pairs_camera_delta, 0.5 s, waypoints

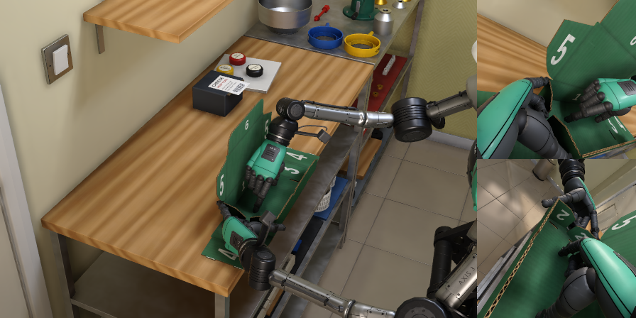R 66 89 1589, -13 77 62, -44 52 -74, 70, tips 14 -12 122, 15 102 125, 7 44 74, -10 40 67, -21 39 60. L 32 133 1495, 39 -24 89, 90 29 -32, 96, tips 14 27 116, 23 -130 111, 6 -44 74, -9 -40 65, -19 -38 57. Base. Camera 1863, 2 -81 -59

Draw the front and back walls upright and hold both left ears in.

R: position x=+0 y=+10 z=+9 rotation rx=+0.2 ry=+0.6 rz=-1.0 grip=-15 thumb thumb_x=+5 thumb_y=+4 thumb_z=+1 index index_x=+4 index_y=-11 index_z=+3 middle middle_x=+0 middle_y=+0 middle_z=+1 ring ring_x=+0 ring_y=+0 ring_z=+0 little little_x=+0 little_y=+0 little_z=+0 | L: position x=+1 y=+12 z=+13 rotation rx=+0.5 ry=+2.6 rz=-0.7 grip=-5 thumb thumb_x=+4 thumb_y=+1 thumb_z=+0 index index_x=+0 index_y=+9 index_z=+6 middle middle_x=+0 middle_y=+0 middle_z=+0 ring ring_x=-1 ring_y=-1 ring_z=+1 little little_x=-2 little_y=-1 little_z=+3 | base forward=+0 left=+0 turn_left=+0.0
